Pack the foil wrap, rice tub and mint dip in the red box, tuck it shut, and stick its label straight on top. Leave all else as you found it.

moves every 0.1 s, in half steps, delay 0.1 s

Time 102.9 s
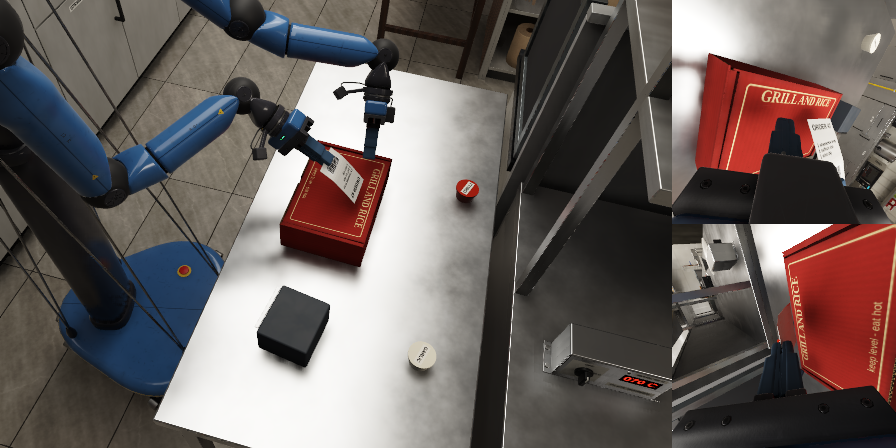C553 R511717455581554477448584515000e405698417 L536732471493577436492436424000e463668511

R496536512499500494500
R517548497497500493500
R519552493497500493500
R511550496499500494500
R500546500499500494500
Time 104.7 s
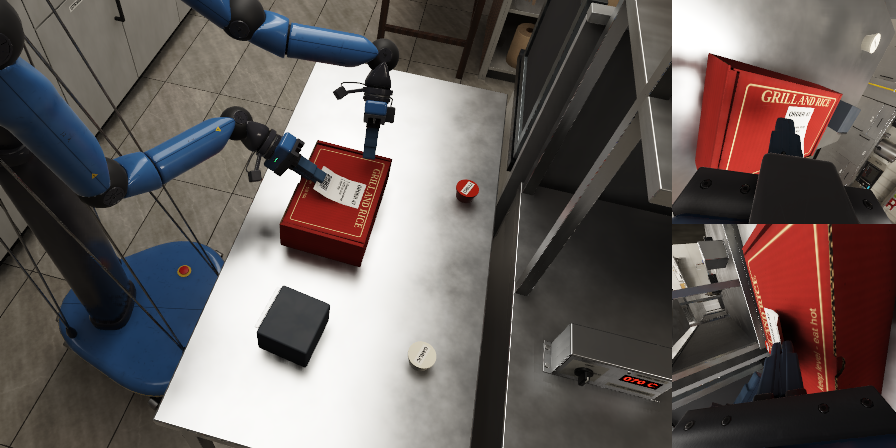C553 R510737458585547475455588513000e404699417 L536732470493577436492436424000e463669511

R498498500 L481514442
L482514436
L482516436
L481520442
L486522459
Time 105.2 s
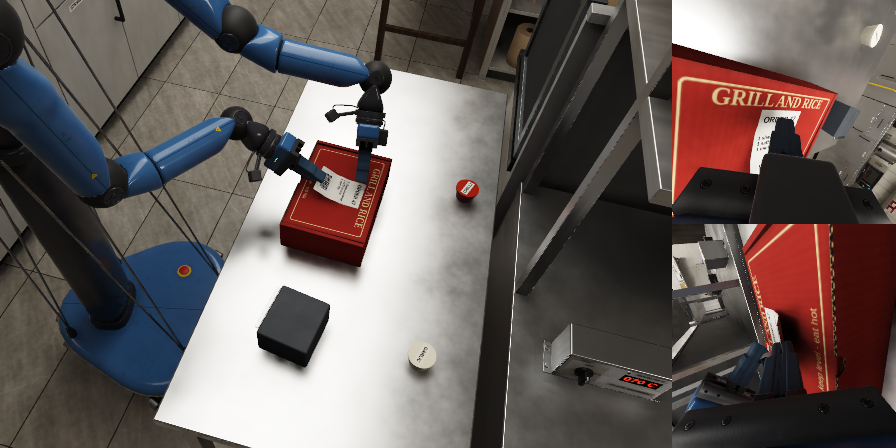C553 R510737458585547475455588513000e404699417 L532737454493577437492436424000e459672504

L493522479
L497516491
L498512500
L500506502
hold
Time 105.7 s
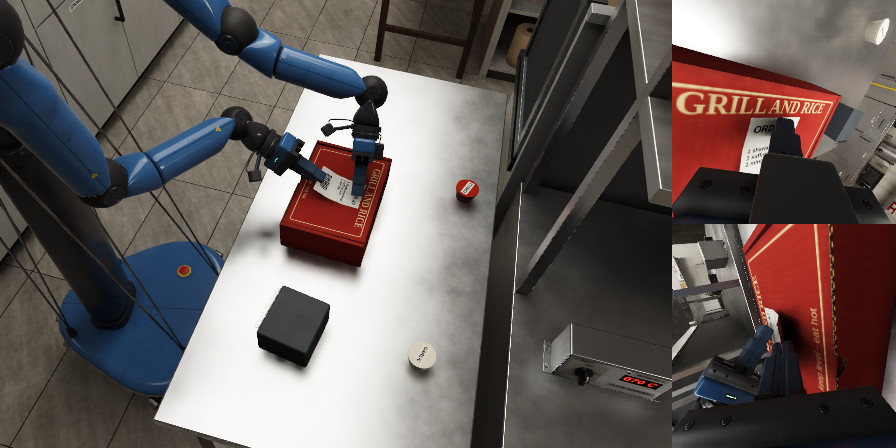C553 R510737458585547475455588513000e404699417 L530741450493577436492436424000e460671501

hold
R500500500
hold
hold
hold
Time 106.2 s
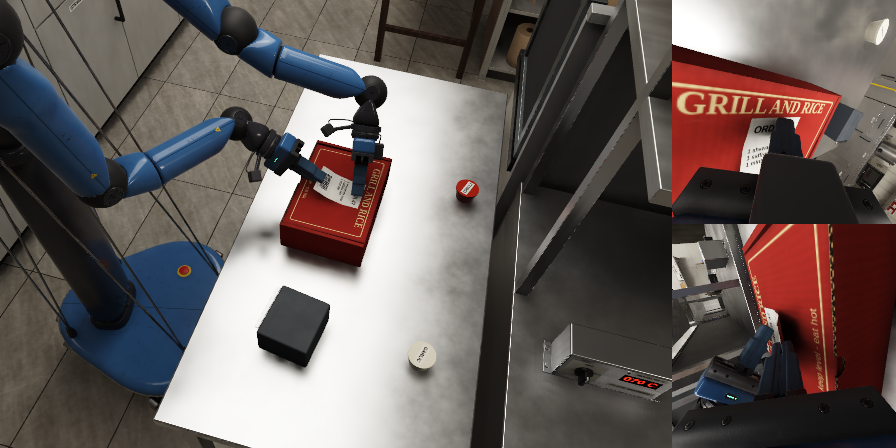C553 R510737458585547475455588513000e404699417 L530741450493577436492436424000e460671501

R500500500500500500518
hold
L500504502
hold
hold
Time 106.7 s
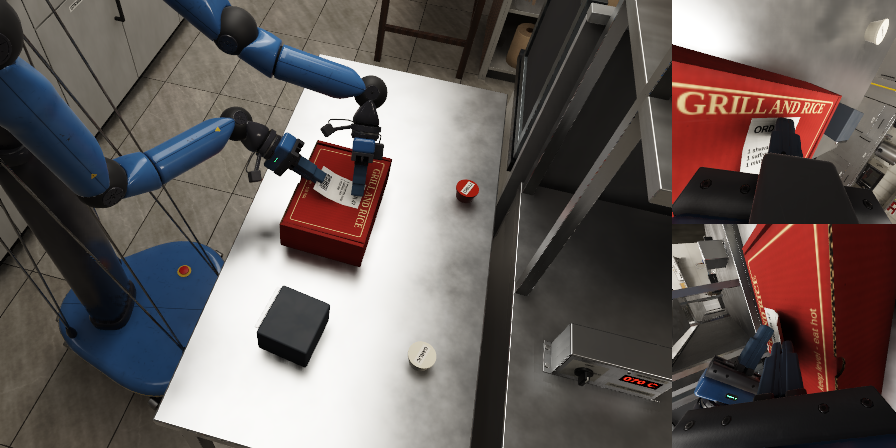C553 R510737458585547475455588513005e404699417 L530741450493577436492436424000e460671501

hold
hold
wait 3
R494494501
R479484507
R467482503
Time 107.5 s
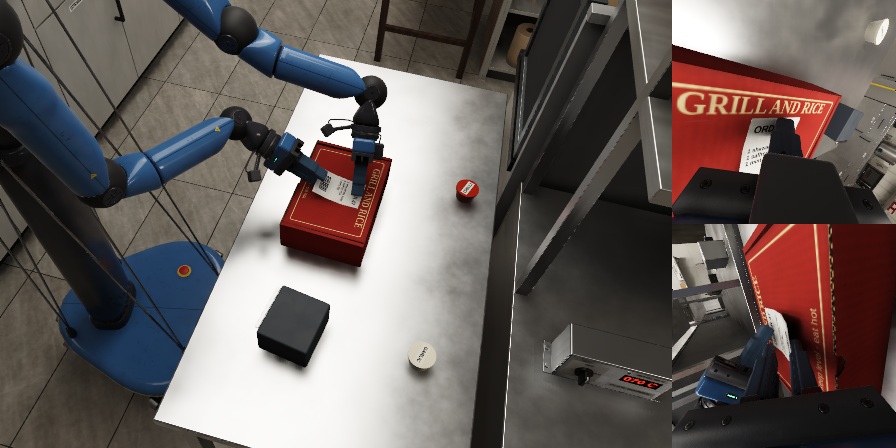C553 R509737458585547475455588513018e403699417 L530741450493577436492436424000e460671501

R467488489499500504500
R472498469501500508500
R477508452502500511500
R482516445503500509500
R489520458503500507500
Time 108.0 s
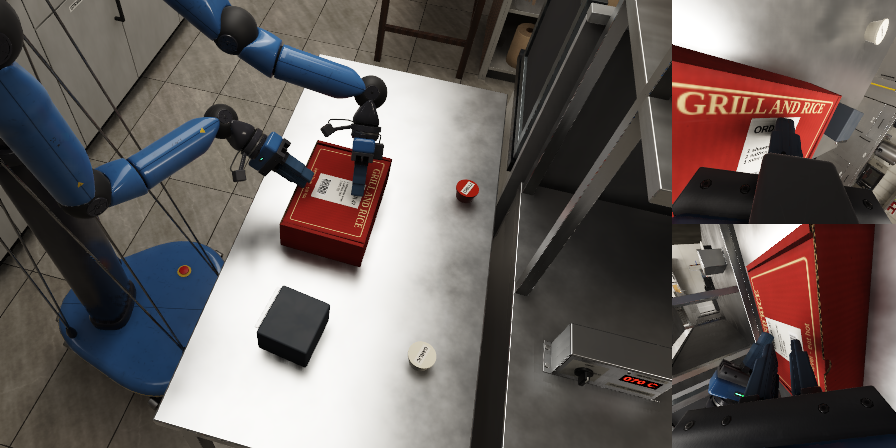C553 R501735453582552476450586514018e397700410 L530741450493577436492436424000e460671501

R494520475 L495504503
R496520487 L483504507
R499514494 L468506511
R498506498 L458506511
R498506498 L456506511
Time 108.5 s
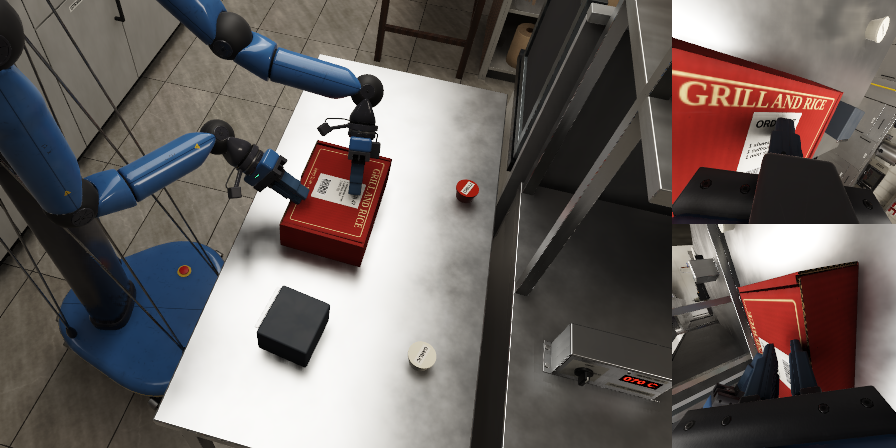C553 R499739446581554477448584515018e393700406 L528741451494577436491436424000e455676502

L456506511
L458506511500500502500
L458506510
L458506510
L458506511
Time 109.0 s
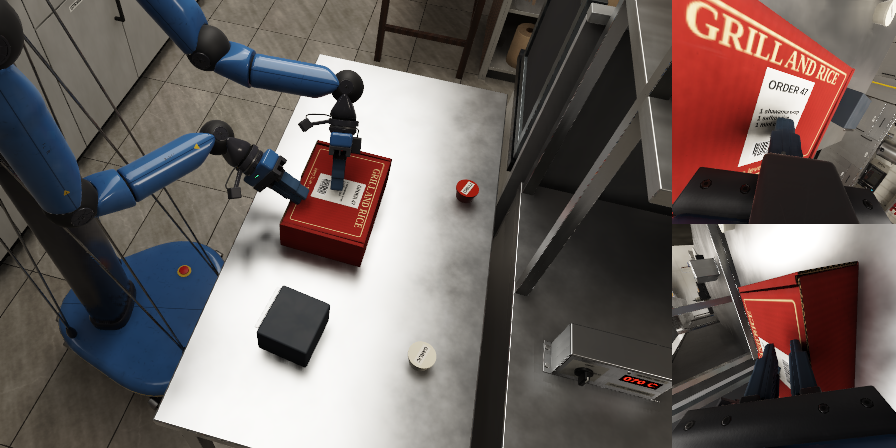C553 R499740446581554477449584515017e393700406 L517741454494576436491436424000e442686505

L458506511
L460506510
L468506507
L481506505
hold
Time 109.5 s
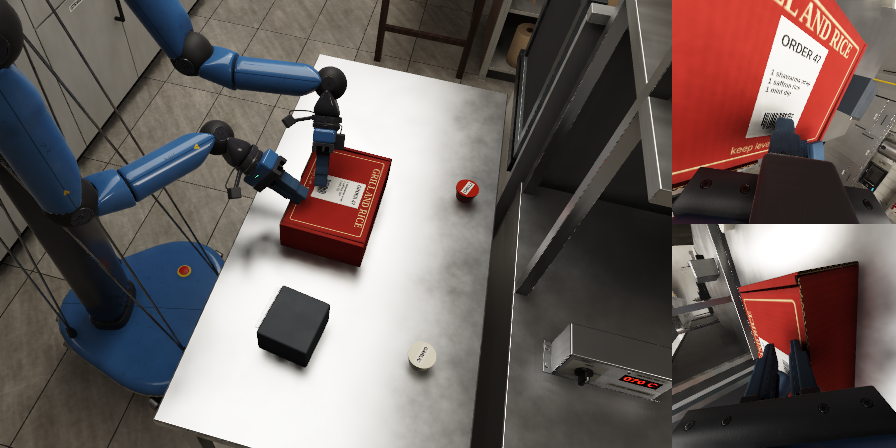C553 R499740446581554477449584515017e393700406 L508742457494576436491436424000e433691507

L494506501
hold
R496498497500500502523 L494498501502500502540
R494482499 L489480502
R486464498 L493462509
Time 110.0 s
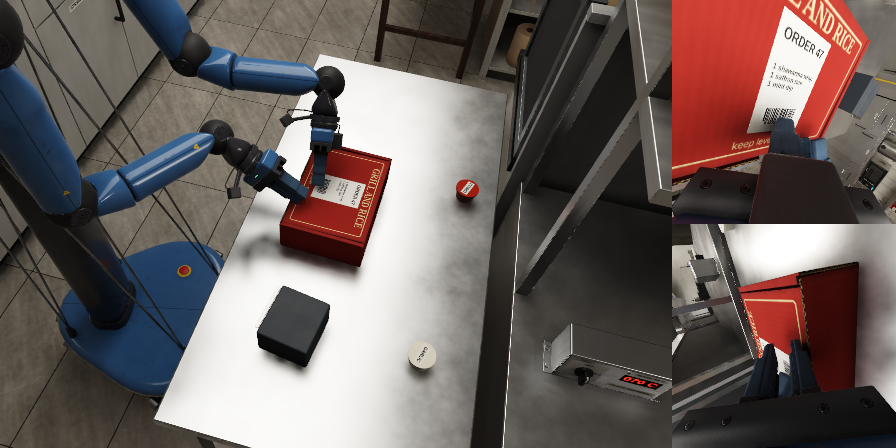C553 R499739446581554477448584515018e392700406 L507741457493577436492436424000e432692507

R473448492 L500454522
R458446481 L508458542
R446448471 L519462562
R439452466 L525466575
R439454464 L528466579
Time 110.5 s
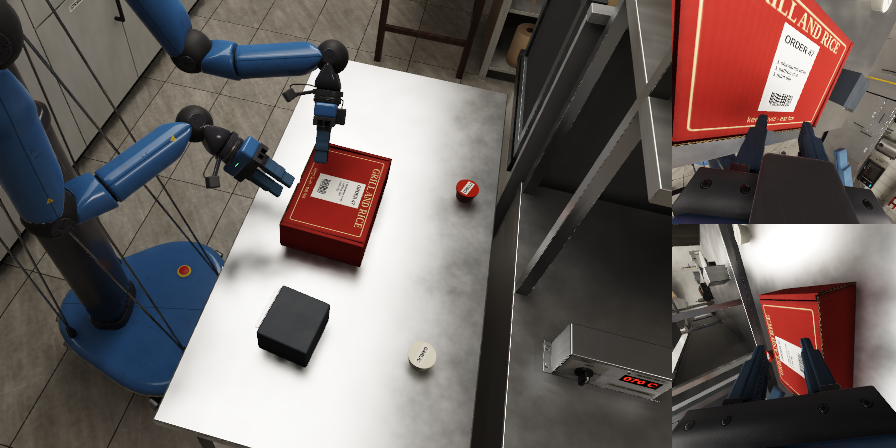C553 R488725441581555477448584515040e386700399 L509730468494577436492436424040e433691510

R445458467 L525472571
R455468475 L520478554
R472480483 L510486536
R489490492 L505492517
R496498497
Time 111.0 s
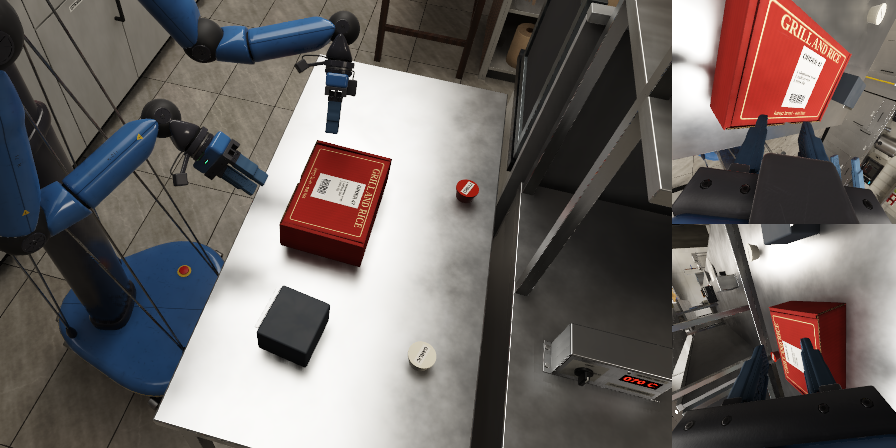C553 R476717434581554477448584515040e377697389 L514724483493577436492436424040e439688516

hold
hold
hold
hold
hold
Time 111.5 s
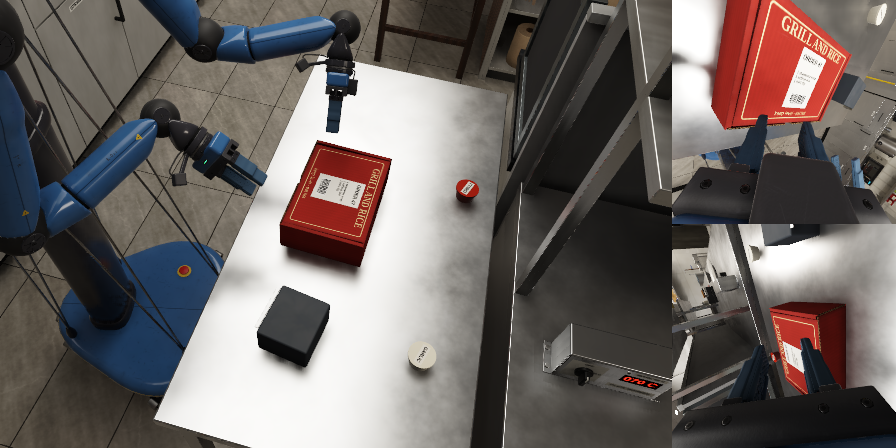C553 R476717434581554477448584515040e377697388 L514724483493577436492436424040e439688516

hold
hold
hold
hold
hold
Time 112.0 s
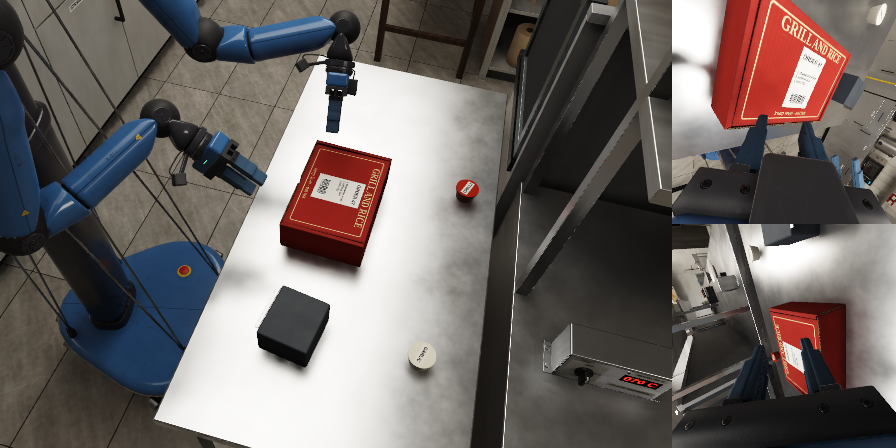C553 R476717434581554477448584515040e377697388 L514724483493577436492436424040e439688516

done
